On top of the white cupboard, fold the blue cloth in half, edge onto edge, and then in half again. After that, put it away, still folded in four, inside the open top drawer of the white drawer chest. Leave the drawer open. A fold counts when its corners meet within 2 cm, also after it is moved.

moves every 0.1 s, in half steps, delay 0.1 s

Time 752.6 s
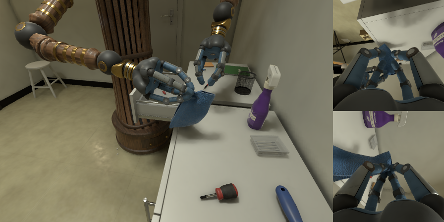C536 R516560357591519463486430430002t500485678i512503679m499506682r487501679e360533431 L541571399474577441587545521028t500524679i524500679m500476679r476500679e595460521

R504486482
R500490490
hold
hold
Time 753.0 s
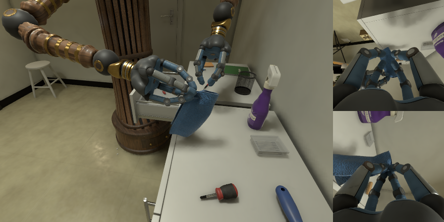C536 R517557352591518464486430430002t500485678i512503679m499506682r487501679e361523424 L541571399474577441587545521028t500524679i524500679m500476679r476500679e595460521

hold
hold
hold
hold
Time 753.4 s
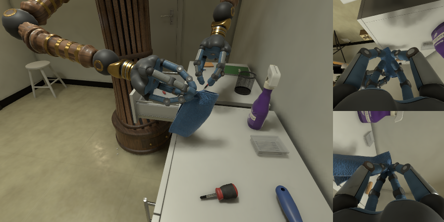C536 R517557352591518464486430430002t500485678i512503679m499506682r487501679e361523425 L541571399474577441587545521028t500524679i524500679m500476679r476500679e595460521

hold
hold
hold
hold
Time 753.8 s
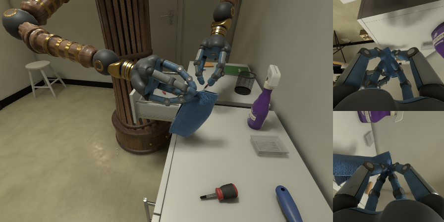C536 R517557352591518464486430430002t500485678i512503679m499506682r487501679e361523425 L541571399474577441587545521028t500524679i524500679m500476679r476500679e595460521

R511496489
R523496477
R529498469502500501500
R532498466
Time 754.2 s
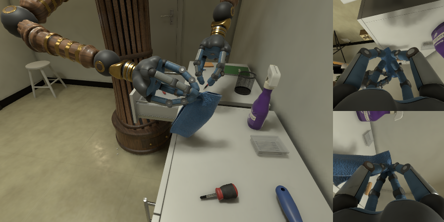C536 R519557349591518464486430430002t500485678i512503679m499506682r487501679e364520422 L540571399474577441587545521028t500524679i524500679m500476679r476500679e595460521

R532496466
R529498469500502503500
R528510481496500505500
R522524497493500505500
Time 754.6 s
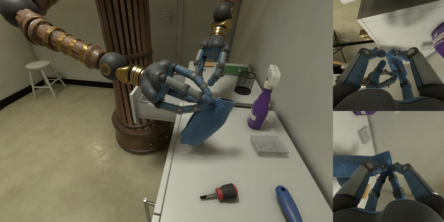C536 R526557340591519464487430430002t500485678i512503679m499506682r487501679e374510414 L541571399474577441587545521028t500524679i524500679m500476679r476500679e595460521

R513528516491498508500
R504526534487498510500
R495518545484498510500
R490514551485496509500
